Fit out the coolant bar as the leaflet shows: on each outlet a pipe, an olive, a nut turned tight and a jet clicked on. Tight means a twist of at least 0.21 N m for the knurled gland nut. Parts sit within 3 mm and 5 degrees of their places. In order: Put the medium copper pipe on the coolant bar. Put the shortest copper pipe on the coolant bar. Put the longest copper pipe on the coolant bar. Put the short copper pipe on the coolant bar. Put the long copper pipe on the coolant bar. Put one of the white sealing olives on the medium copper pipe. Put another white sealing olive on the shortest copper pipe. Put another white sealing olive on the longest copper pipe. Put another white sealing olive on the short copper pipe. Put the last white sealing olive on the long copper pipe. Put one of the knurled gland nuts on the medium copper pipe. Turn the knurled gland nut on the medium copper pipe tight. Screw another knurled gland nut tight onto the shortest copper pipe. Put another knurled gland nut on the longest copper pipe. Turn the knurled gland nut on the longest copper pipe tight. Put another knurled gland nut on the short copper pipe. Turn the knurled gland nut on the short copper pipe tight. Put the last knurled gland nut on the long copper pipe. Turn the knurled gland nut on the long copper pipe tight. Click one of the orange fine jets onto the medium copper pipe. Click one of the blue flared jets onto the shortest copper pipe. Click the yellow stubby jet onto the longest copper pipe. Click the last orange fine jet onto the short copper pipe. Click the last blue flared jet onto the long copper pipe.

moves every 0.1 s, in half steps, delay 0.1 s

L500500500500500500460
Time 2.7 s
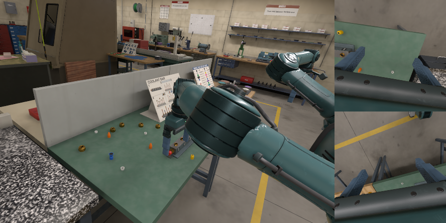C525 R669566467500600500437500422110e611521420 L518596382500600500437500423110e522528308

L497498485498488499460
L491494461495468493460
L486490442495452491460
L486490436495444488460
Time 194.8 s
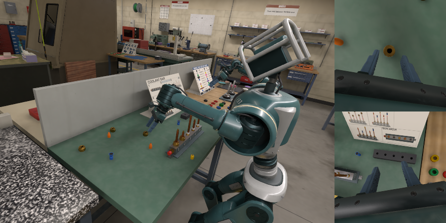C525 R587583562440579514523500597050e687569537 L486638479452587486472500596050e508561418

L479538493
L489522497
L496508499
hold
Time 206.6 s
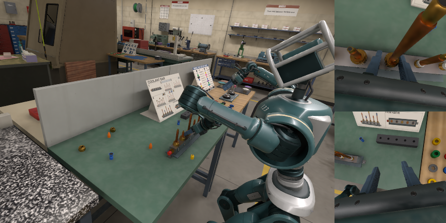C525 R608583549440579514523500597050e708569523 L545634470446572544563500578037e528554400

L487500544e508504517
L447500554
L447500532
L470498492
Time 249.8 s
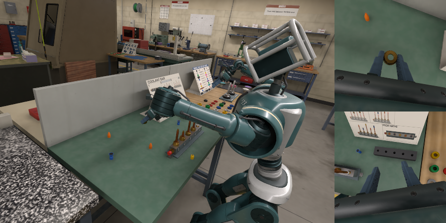C525 R591583560440579514523500597050e691569534 L480620471443576530547500588028e504553383

B495500500
B483500500
B467500500
B456500499
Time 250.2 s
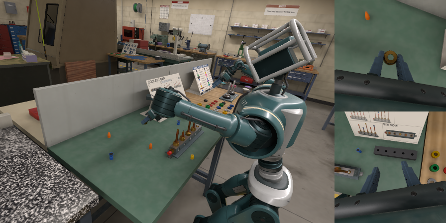C525 R593583559440579514523500597050e693569533 L482621469443577530547500588028e506553381

B455500499
B465500500
B483500500
hold
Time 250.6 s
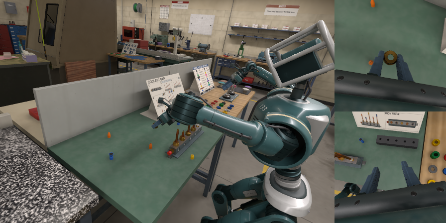C525 R609582548440579514523500597050e708569523 L497620459443576531547500588028e521553372

hold
hold
hold
hold
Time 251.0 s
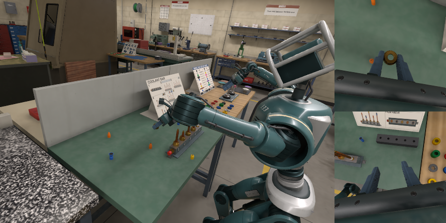C525 R608583548440579514523500597050e708569523 L497620459443576531547500588028e521553371

hold
hold
hold
L525480512
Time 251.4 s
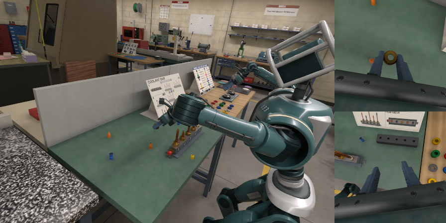C525 R609583548440579514523500597050e708569523 L497620459443576531547500588028e521553371

L551462526
L572446536
L582442541
L587444544e525460554
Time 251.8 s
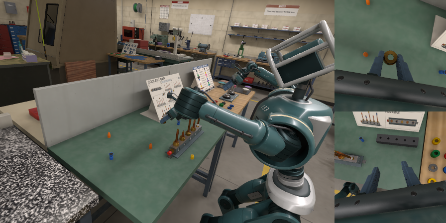C525 R609583548440579514523500597050e708569522 L509612465443576531547500588028e523549376

L591450548e530460563
L593456549e535466567
L596462549e539472568
L598472549e542478571
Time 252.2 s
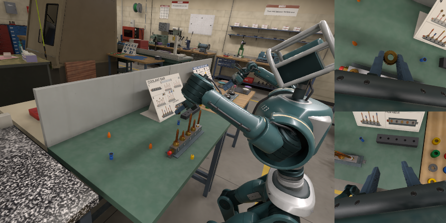C525 R609583548440579514523500597050e708569522 L528602475443576530547500588028e529541389

L600478551500502500500e547484574
L601488552e551490576
L601496552e557496576
L600502551e561500574
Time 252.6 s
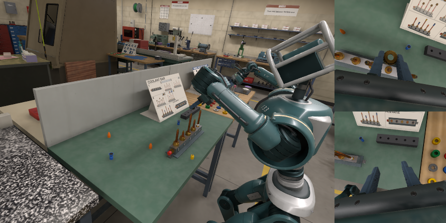C525 R609583548440579514523500597050e708569523 L549598486443576530548501588028e539538405

L596510549e563506570
L579518541
L558524528
L531518515501502499500
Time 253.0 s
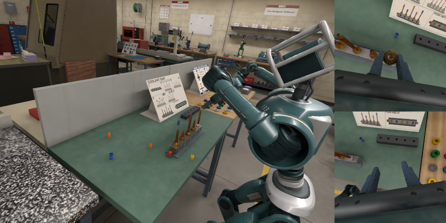C525 R609583548440579514523500597050e708569523 L567600496443576530548501588028e551539421

hold
hold
hold
hold
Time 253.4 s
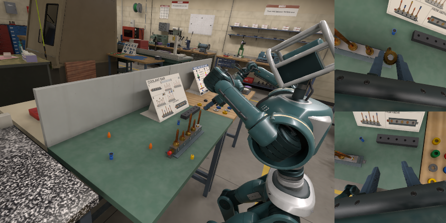C525 R609583548440579514523500597050e708569522 L570602497444577531549500587028e554540423

hold
L499500501
L497498503
hold
L500500500
hold
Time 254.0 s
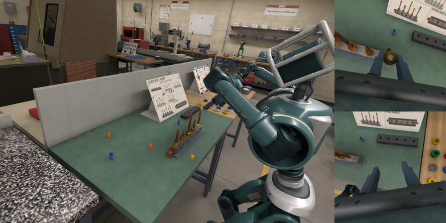C525 R609583548440579514523500597050e708569522 L569602497444577531549500587028e554540423

hold
L490502504
L477506508
L473506510
L477506508
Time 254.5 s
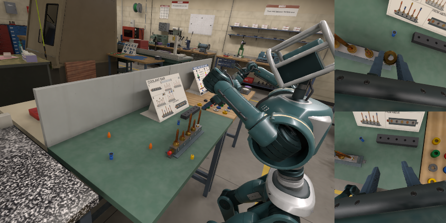C525 R609583548440579514523500597050e708569522 L566603498444577531548500587028e553541423

L484506507
L489506506
L494508503
L499512501
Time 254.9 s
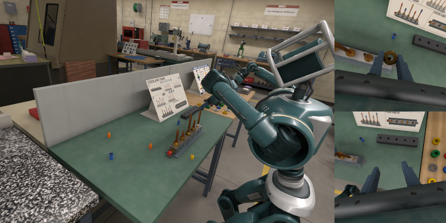C525 R609583548440579514523500597050e708569522 L563604499444577531549500587028e552542423

L501518499
L501524499
L500526500
L500526500
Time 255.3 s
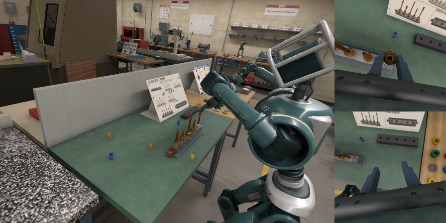C525 R609583548440579514523500597050e708569522 L563608499444577531549500587028e551544423

L500524500
L500522500
L501514501
hold
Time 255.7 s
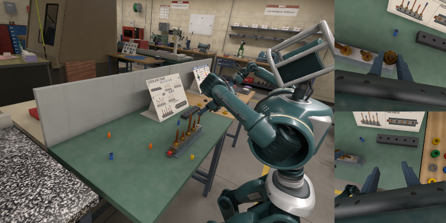C525 R609583548440579514523500597050e708569522 L563613499444577531549500587028e551547425

L500500500
hold
L500504500
L500526500
L500554500
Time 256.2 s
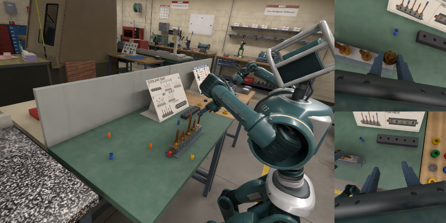C525 R609583548440579514523500597050e708569522 L563614500444577531549500587028e551547425

L500572500
L500574500
L500562500
L500546500500502500500
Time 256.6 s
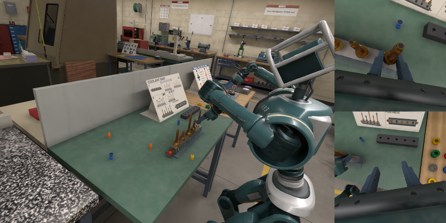C525 R609583548440579514523500597050e708569522 L563629500444577531548500587028e552554428

L500524500500514500500e482526493
L499508501500526500500e469514480
L499508501499534499500
L499508501499534499500
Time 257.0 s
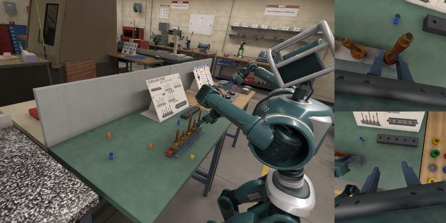C525 R609583548440579514523500597050e708569522 L564632500448576538559500581028e549559427

L500508500499522499500
hold
hold
L497508500499502499510
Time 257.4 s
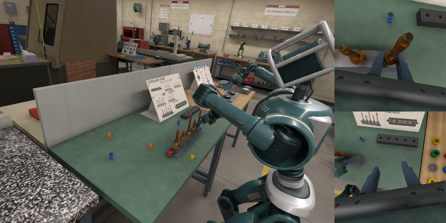C525 R609583548440579514523500597050e708569523 L564632500453576545569500572028e545558423

L497508500499502499507
hold
hold
L500498497501498501500
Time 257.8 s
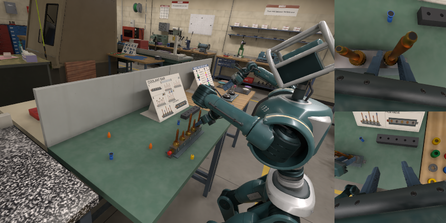C525 R609583548440579514523500597050e708569523 L563634500454577545570500572035e545558423

L493500493506500506500
L490500487510500510500
L503500477
L516500470501498504500
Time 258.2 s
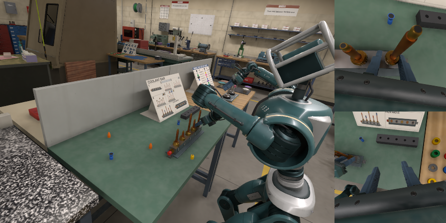C525 R609583549440579514523500597050e708569523 L563633499451572549570499572037e544558423

L524500485
L520500514
L490500547
L453500557e501510504
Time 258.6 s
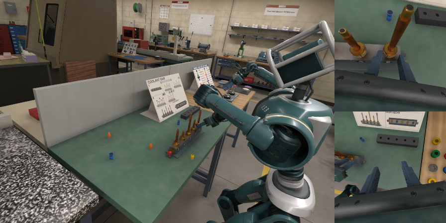C525 R609583548440579514523500597050e708569523 L567633498449572548569500573037e546558424

L450498535e490500493
L469500494
L510500456
L546500441
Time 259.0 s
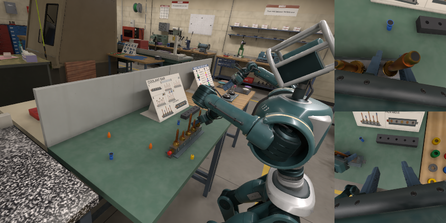C525 R609583549440579514523500597050e709569522 L559633502450572549570500572037e545559423

L547500462
L530500505
L491500545
L453500557e504506504
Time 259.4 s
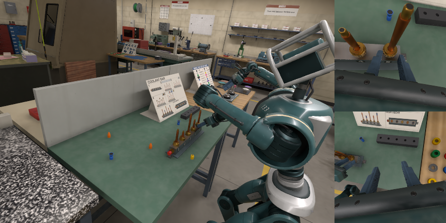C525 R609583548440579514523500597050e709569522 L567634498449572548569500573037e546559425

L449498536
L470498495
L509498455
L546498441
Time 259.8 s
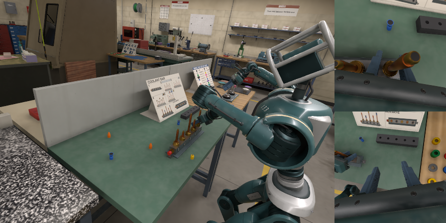C525 R609583549440579514523500597050e708569523 L560634502450572548570500572037e545559423

L546498464
L530500505
L491502545e520504517
L453500557
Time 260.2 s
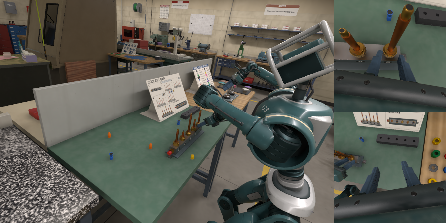C525 R609583548440579514523500597050e708569523 L567633498449572548569500573037e546559425

L450498535
L469498494
L510500456
L546500441
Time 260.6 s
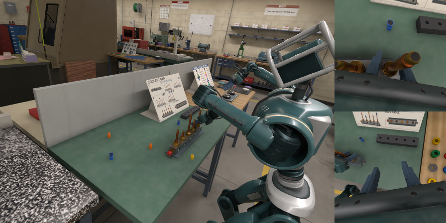C525 R609583549440579514523500597050e708569523 L559633502450572549570499572037e545559423

L549502461
L528502503
L491502545
L454500559e507504507
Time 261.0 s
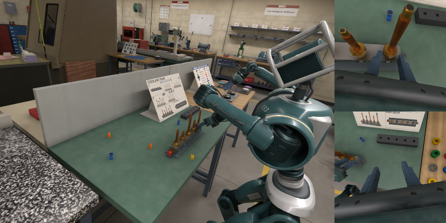C525 R609583548440579514523500597050e708569523 L567633498449572548569500573037e546559424

L450498535e490500493
L469498494e479496481
L509500455e483490483
L546500441e499488496
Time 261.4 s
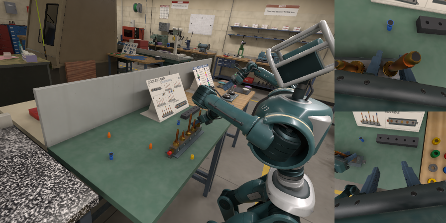C525 R609583549440579514523500597050e709569522 L559633502450572549570499572037e545559423

L549502461
L530502505
L491500545
L453500557
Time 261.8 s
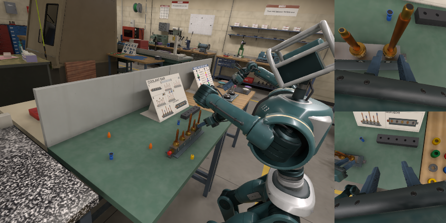C525 R609583548440579514523500597050e708569522 L567634498449572548569500573037e546558425

L449498536
L470498495
L509500455e489482486
L546500441
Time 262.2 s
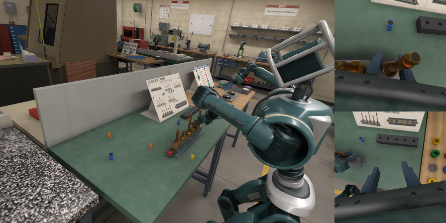C525 R609583549440579514523500597050e709569522 L559633502450572549569499572037e544560423

L551504461
L530502505
L488502545
L453500557
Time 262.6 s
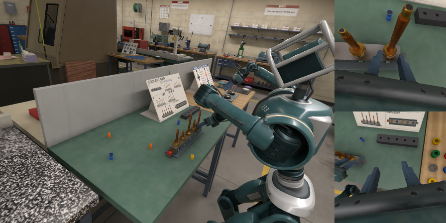C525 R609583548440579514523500597050e708569522 L567634498449572548569500573037e547558425

L451498533
L469498494
L509500455
L547498443e499486496
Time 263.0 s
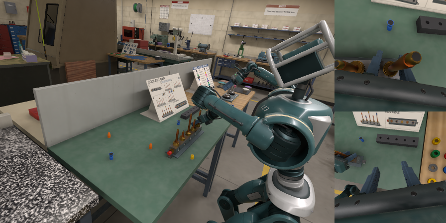C525 R609583549440579514523500597050e708569522 L559633502450572549570499572037e544560423

L550504462e518488513
L530502505e522502520
L490500544e514510514
L453500557e501514504
